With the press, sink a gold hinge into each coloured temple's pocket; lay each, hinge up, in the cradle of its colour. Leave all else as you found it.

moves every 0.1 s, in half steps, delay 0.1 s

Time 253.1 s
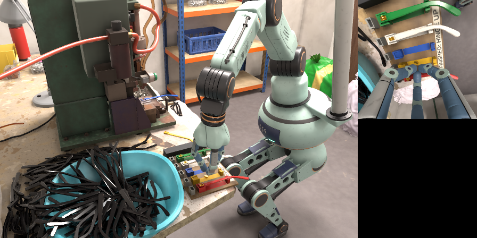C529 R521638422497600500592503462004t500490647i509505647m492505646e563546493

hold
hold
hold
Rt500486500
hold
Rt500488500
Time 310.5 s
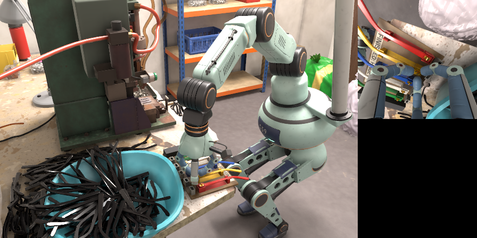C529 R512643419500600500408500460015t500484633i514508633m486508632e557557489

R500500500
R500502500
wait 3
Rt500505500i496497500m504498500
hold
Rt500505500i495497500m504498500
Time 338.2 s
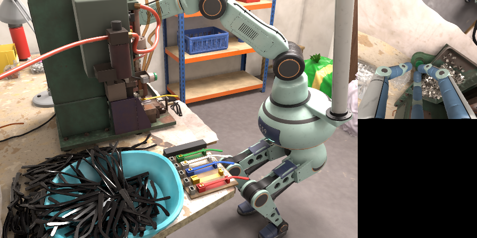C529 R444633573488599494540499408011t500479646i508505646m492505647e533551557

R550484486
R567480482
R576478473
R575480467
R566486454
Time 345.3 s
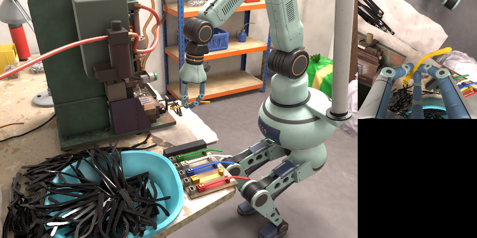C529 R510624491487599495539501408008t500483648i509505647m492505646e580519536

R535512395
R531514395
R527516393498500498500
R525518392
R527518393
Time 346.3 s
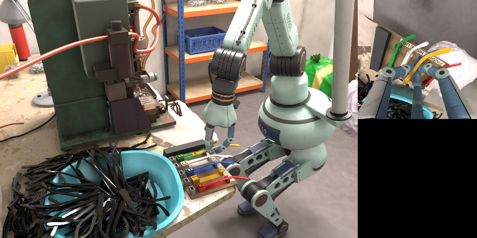C529 R526632434488599495539500408008t500483648i509505647m492505646e570533506

R495530459
R491526479
R491518493
R494508499498500500500
R498502500
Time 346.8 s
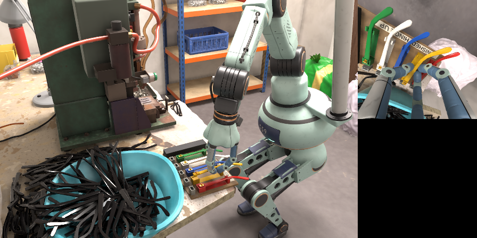C529 R526639423488599496539501408008t500483648i509505647m492505646e567541497

hold
hold
R502508500503500504500
R502514500507500507500
R502514498506500503500
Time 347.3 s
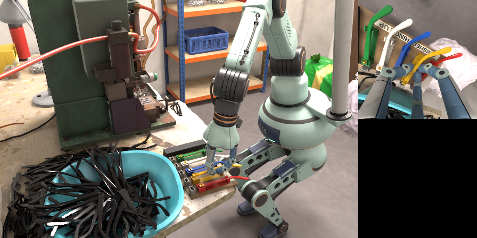C529 R526640423487599497539502408008t500483648i509505647m492505646e567541496

R500512500504500497500
R498510502505500495500
R500510500505500495500
R500506498502500496500
hold
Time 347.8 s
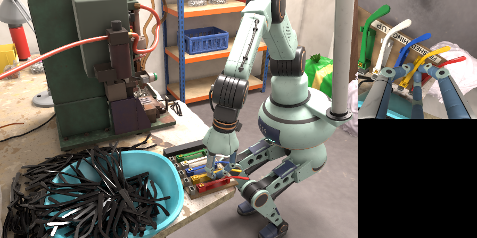C529 R526643423489599501539505408008t500483648i509505647m492505646e566545493

hold
Rt500498499i499500500m499500500
Rt500498500i498500500m498501501
Rt500498500
Rt500498500i499500500
Rt500498500m500499500
Rt500498500i501500500
Rt500498499
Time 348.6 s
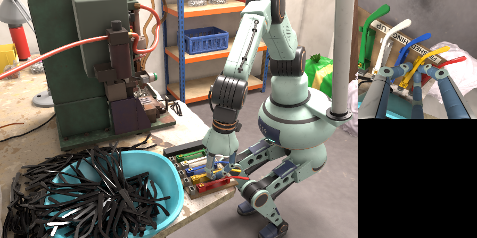C529 R526643423490599501539505408011t500479648i508505647m490505647e566545493

hold
Rt500500499m501500500
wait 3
R498498498
R499490496
R498482498
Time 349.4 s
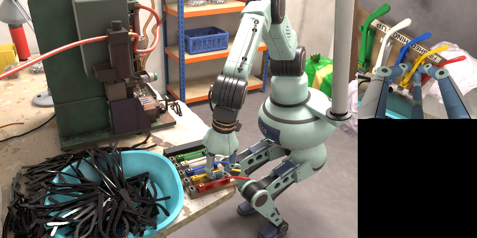C529 R525643422490599501539505408011t500478647i509505647m491505647e566545493

R500476500
R500472500
R500476500
R500482500
R500490500
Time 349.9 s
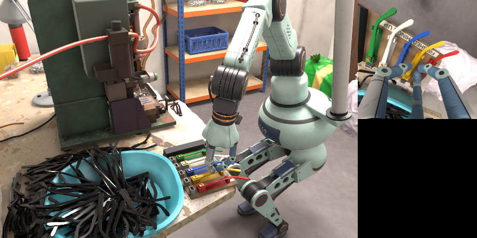C529 R525637422490599501539505408011t500478647i509505647m491505647e567543494

hold
hold
R500488500t500500498i507504495m493504495
R502476500t500488494i526515495m474515495
R505462507t500470500i536521501m464521501
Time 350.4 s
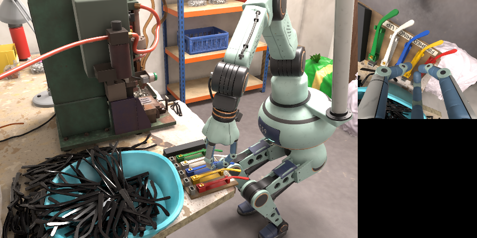C529 R525634422490599501539505408015t500478645i511506644m489506644e567543495

R512450514t500460502i540523503m460523503
R523450527t500459503i535520503m463522502
R532458538t500467500i526515501m474516500
R537462543t500479499i519511499m481511499
R541464543t500492499
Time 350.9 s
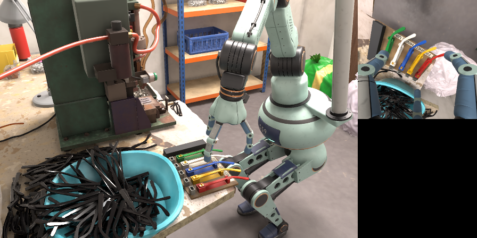C529 R531622429489599501539505408134t500423647i564537647m436537647e571535502

R539468543t500498500
R535472541
R525478529
R516486518
R507494509
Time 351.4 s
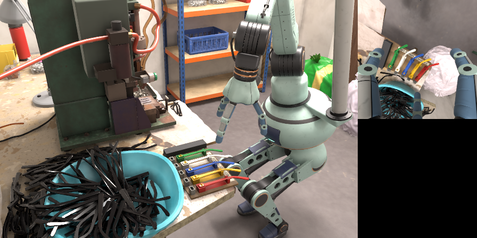C529 R540615439489599501539505408142t500418646i571541646m429541646e577526514

hold
hold
hold
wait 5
R502500500
hold
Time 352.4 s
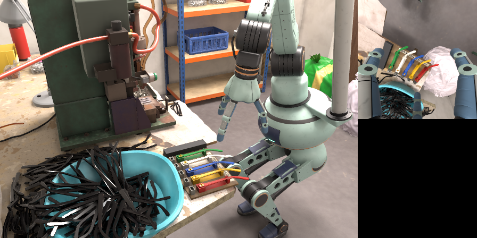C529 R540614439490599501539505408142t500418646i571541646m429541646e577525515

R500500500
hold
hold
hold
hold
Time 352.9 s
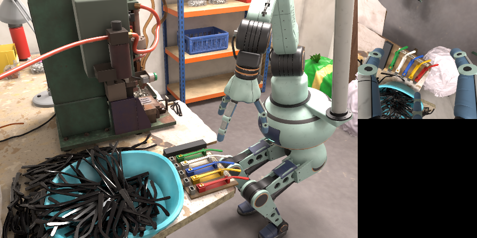C529 R541614439490599501539505408142t500418646i571541646m429541646e578525515

done
